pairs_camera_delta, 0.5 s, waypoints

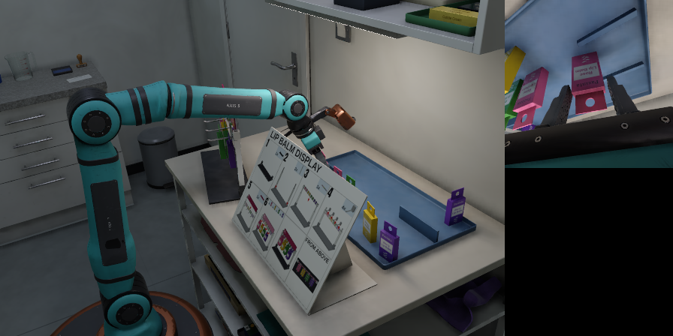R 220 -21 1490, 49 73 49, -17 -47 87, 53. Base. Camera 809, -8 -87 -49

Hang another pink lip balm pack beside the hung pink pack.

position x=+1 y=-1 z=-1 rotation rx=+0.0 ry=+0.2 rz=-0.3 grip=-10 | base forward=+0 left=+0 turn_left=+0.0
